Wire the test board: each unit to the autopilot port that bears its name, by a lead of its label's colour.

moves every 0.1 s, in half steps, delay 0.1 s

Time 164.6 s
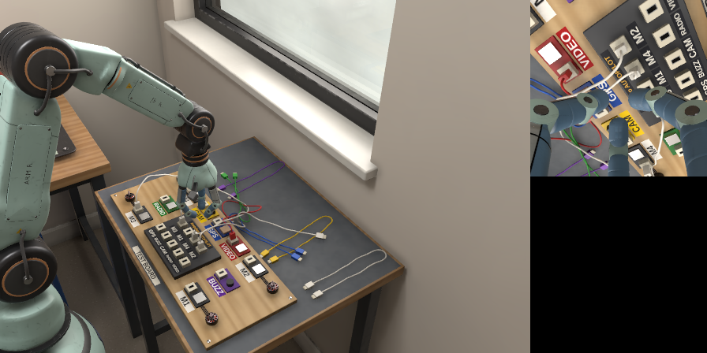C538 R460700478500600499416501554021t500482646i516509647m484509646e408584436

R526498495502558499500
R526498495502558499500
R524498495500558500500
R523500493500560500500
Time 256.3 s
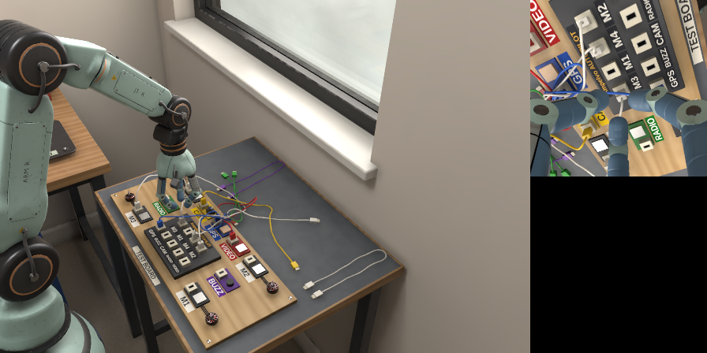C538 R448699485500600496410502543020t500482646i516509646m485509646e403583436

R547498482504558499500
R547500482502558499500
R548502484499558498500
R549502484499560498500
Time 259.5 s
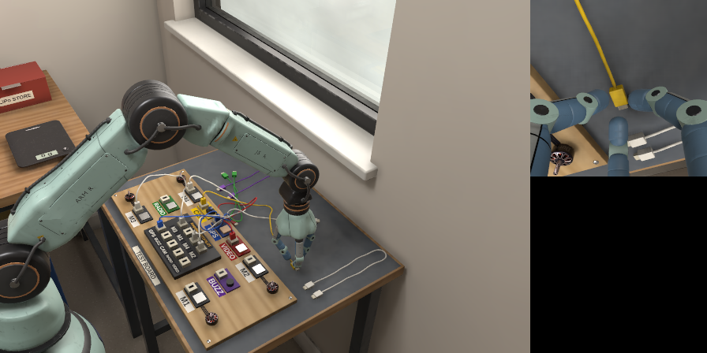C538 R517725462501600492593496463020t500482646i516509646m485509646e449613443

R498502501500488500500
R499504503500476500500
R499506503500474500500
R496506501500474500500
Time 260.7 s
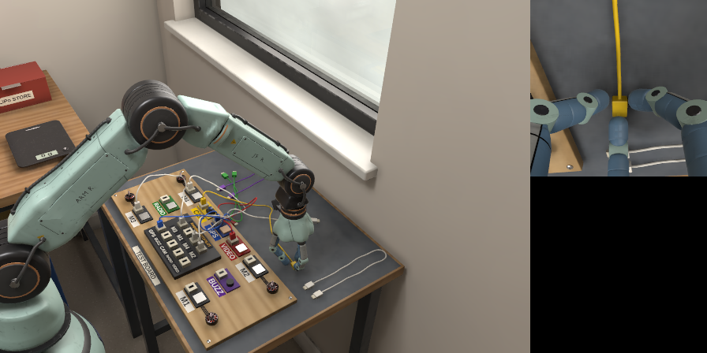C538 R517728462504600493600496493020t500482646i516509646m485508646e449613444

R500506500501500502500m498501501
R499508503
Rm498502501
Rm498502502
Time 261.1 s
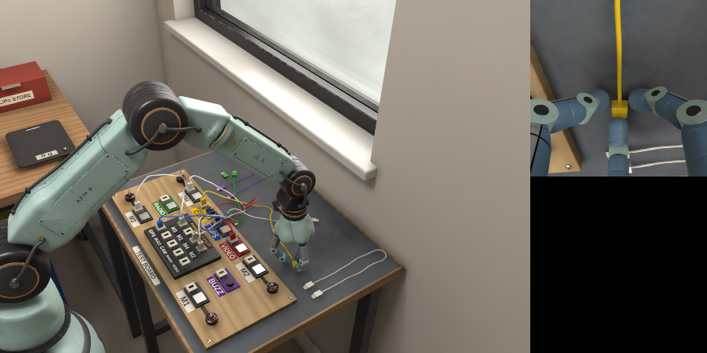C538 R517729462503600493600496493020t500482646i516509646m485508646e449614444

hold
R498506501
Rt500505500i497498500m502500502
R499508498m503499501
R500508496t500505500i496498500m503498500
Rt500499500i500501500m504498500
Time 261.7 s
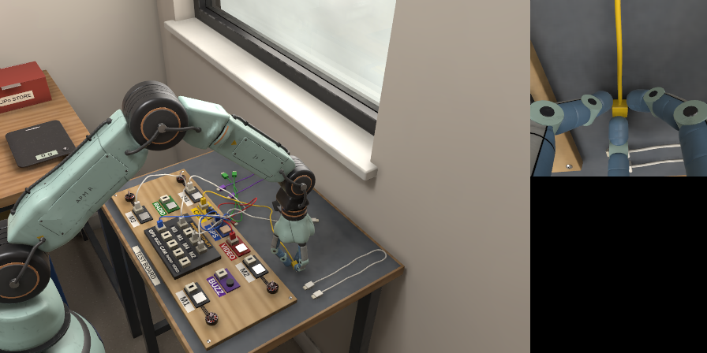C538 R517728462504600493600496493016t500485647i515508647m486508646e449614444

R499506498t500499500
R499498498
R500488500i500499500m503498501
R500478500i500499500m504498500
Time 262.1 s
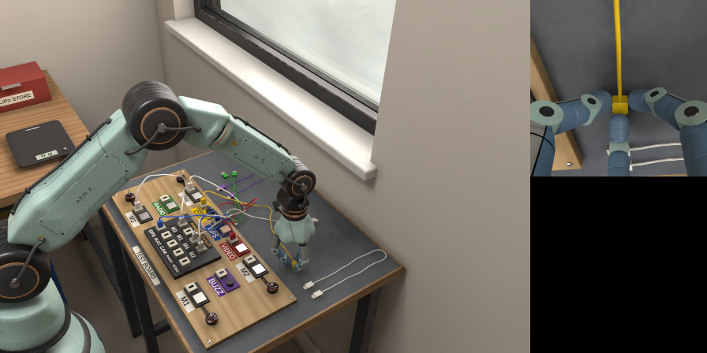C538 R517728461503600493600496493015t500484647i515509647m488507646e449613443

R500470500m504497500
R500476500m505497500
R500484500m505497500
Rt500502499i498499499m502499499
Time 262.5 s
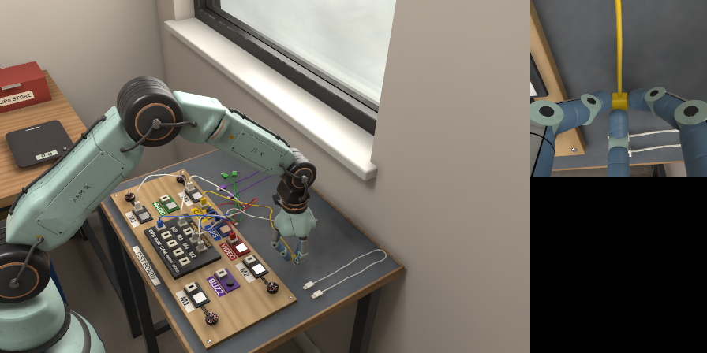C538 R517722461503600493600496493012t500484647i516509647m493504647e447611443

Rt500506498i493496497m505497496
Rt500507497i491495496m506496495
Rt500505498i493496497m506497496
R500496500t500506497i492495496m508495495
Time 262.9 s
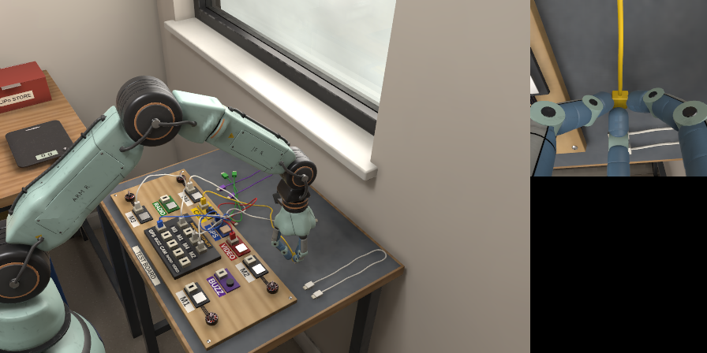C538 R517722461503600493600497493009t500486646i514508646m494503646e447611443

R494484502i491494495m509495494
R484466504502498499500t500507497
R460444508507496502500
R439430514510496505500m510495494
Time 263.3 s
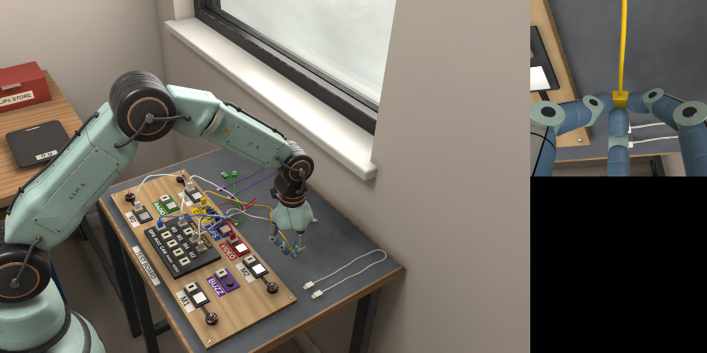C538 R514717462503600494600496494008t500487646i513508646m494503646e445608442

R415434519512494508500t500507496i490494495m510494493
R399446521514494508500t500508496i489493494m512493492
R390460520514494508500t500509495i488492493
R385470518512494510500t500509496m512493491
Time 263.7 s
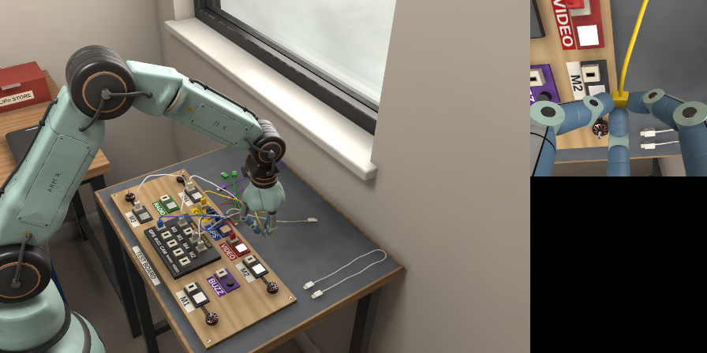C538 R495704466499600504600501498007t500487646i513509646m494503646e430595438

R385482518512494510500
R385492518514494508500
R382500517514494510500
R383506514512494510500
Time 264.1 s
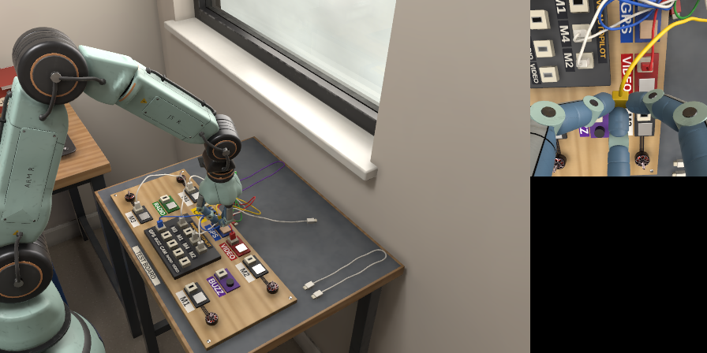C538 R469700470494599513600506503007t500487646i513509646m495503646e413585433

R397520509510494509500
R417530506509496507500
R445530501
R472524500
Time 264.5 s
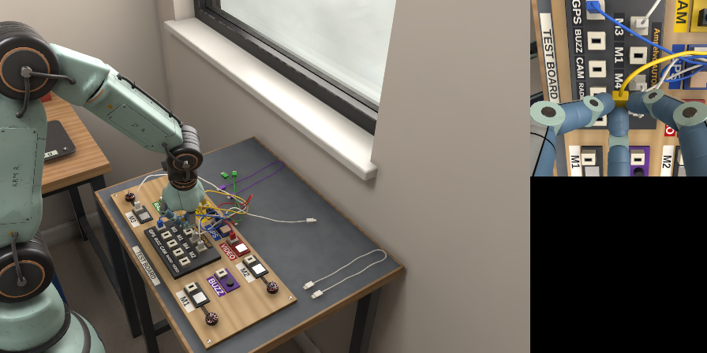C538 R448705472488597520599511507007t500487646i513509646m495503646e404581430

R489514500
R497504499501498502500
hold
hold
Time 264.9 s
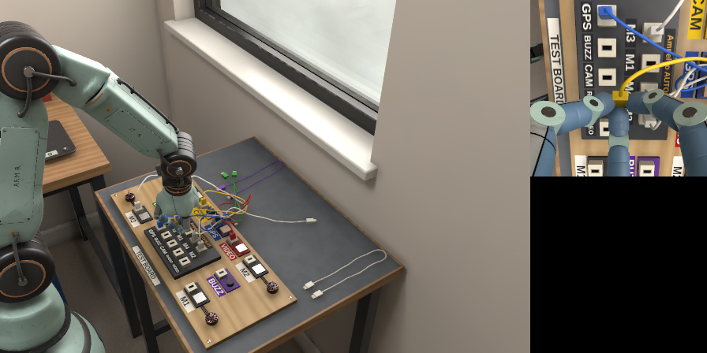C538 R446707472487597520599512507007t500487646i513509646m495503646e404581430

R489506506503500501500
R478516510503500503500t499508496i490492494m511494492
R472532511506500504500
R474542510506500504500t499507497i491493495m510494493
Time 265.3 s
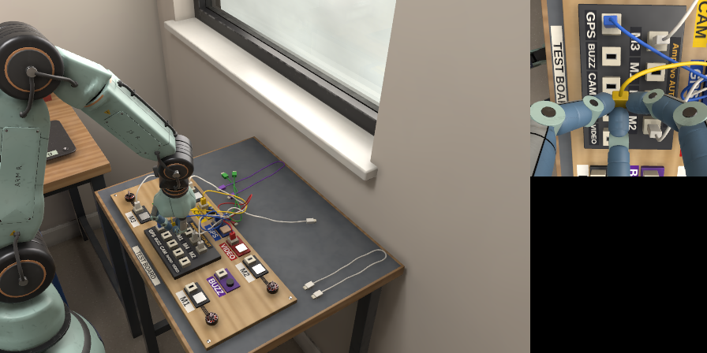C538 R443710473485596522599513508007t500487646i513509646m495503646e405582431

R483542506506500504500
R493534503
R498522501503500501500t499507496
R500514500
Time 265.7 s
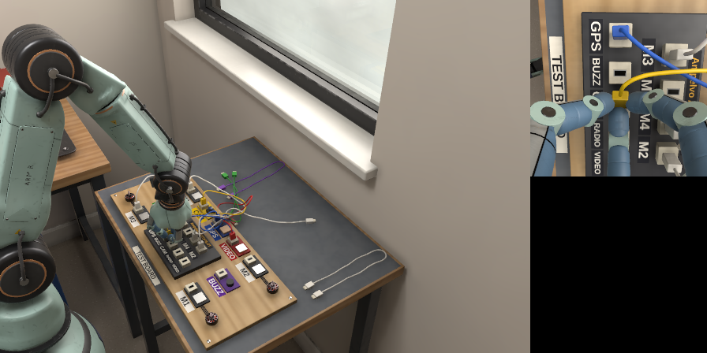C538 R439718474483595526598516508007t500487646i513509646m494503646e411585435

R499508498
Rt499507497m508496495
Rt500504499i495496498m504498498
Rt500503499i497497498m502499498
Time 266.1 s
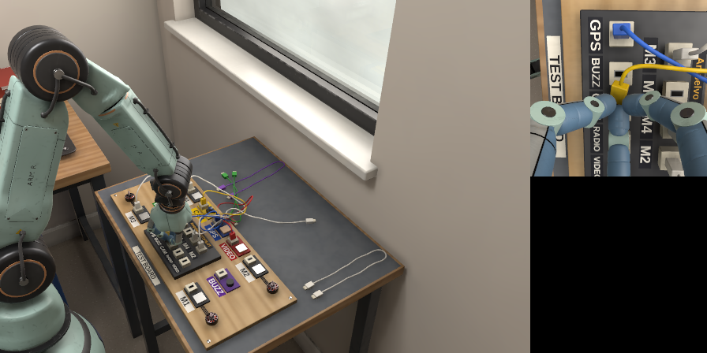C538 R439719474483595526598516508001t500489645i510507644m498501643e412585436

Rt500501500i500499500m499500500
R500502500
R500506500t500497501i504501502m499500503
Rt500501500i500499500m499500501
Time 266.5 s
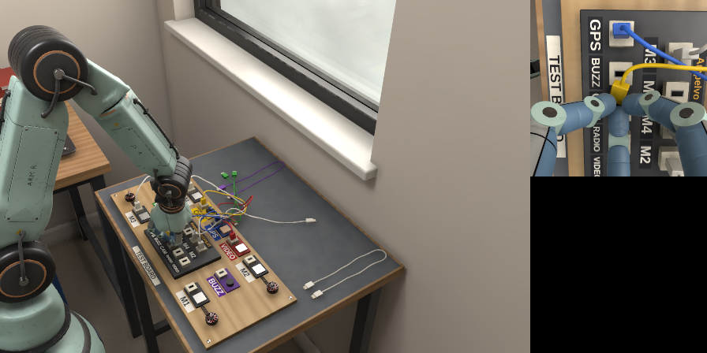C538 R439720474483595526598516508003t500489645i510506645m496502644e412585436

Rt500502499i498498499m501499499
Rt500504499i495497498m502499498
Rt500502499i497498499
Rm501499499
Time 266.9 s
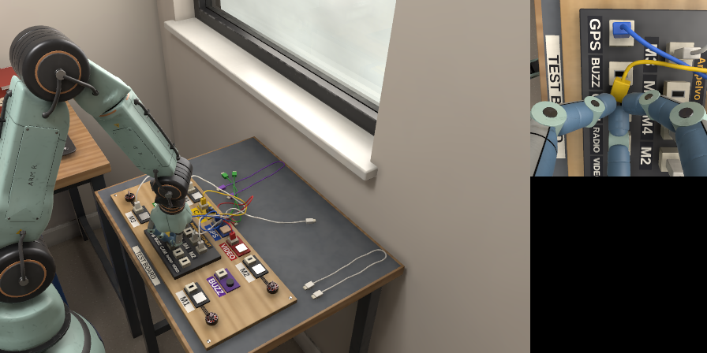C538 R439720474483595526598516508002t500489645i510506645m497502644e412585436

hold
R500504500
R500506500
Rt500502499m502499499
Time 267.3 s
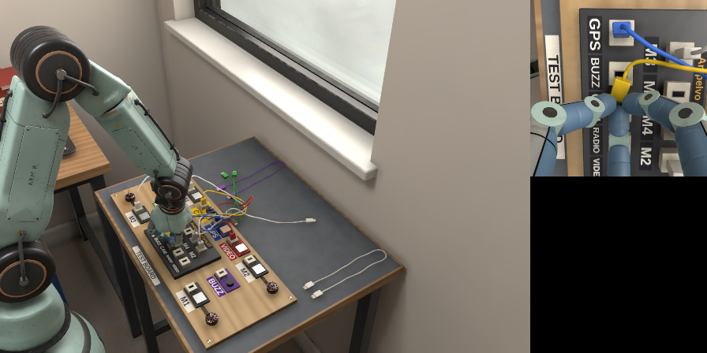C538 R439720474483595526598516508002t500489645i510506645m497502644e412586436

Rt500503499i496497498m502498499
Rt500504499i495497497m503498498
Rt500505498i494496496m504497497
Ri493495496m505496497
R503502497m505497498
